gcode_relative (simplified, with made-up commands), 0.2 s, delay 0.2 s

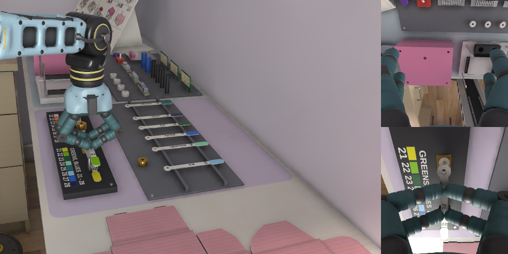R 366 -324 817, 1 0 -100, 100 -1 1, 0, tips 19 -8 109, 19 8 109, -19 7 109, -19 -8 109. L 498 246 1023, 0 0 -100, 0 -100 0, 112, tips 19 66 131, 19 -66 131, -19 -66 131, -19 66 131. Base. Camera 243 -1046 1216, 38 82 -43, 92 -38 8

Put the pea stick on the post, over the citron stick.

T1 G91 G1 X-0.2 Y0.2 Z-6.9
